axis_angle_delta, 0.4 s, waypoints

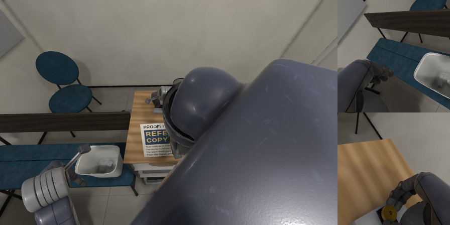R 418 -555 41, 0 1 -100, 85 -53 -1, 20, tips 14 30 124, 24 66 125, 6 64 125, -10 42 56, -22 42 51. L 429 3 230, 0 0 -100, -100 0 0, 96, tips 15 12 123, 21 -106 124, 4 -106 125, -13 -107 122, -28 -104 102. Base. Head -62 54. Camera 66 -67 772, 27 -52 -81, -88 -47 0

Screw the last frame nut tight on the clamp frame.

right position: 0.2 0.0 0.0; rotation: -0.01 0.01 -1.00 40.0; gripper: 0.5; thumb: 0.4 1.0 -0.3; index: 0.0 -0.4 -0.1; middle: 0.0 -0.3 -0.2; ring: 0.0 0.0 0.0; little: 0.1 0.0 0.0
left position: 0.0 0.0 0.0; rotation: -0.44 0.86 -0.26 0.1
base: 0.0 0.0 0.0
head: 0.1 0.0
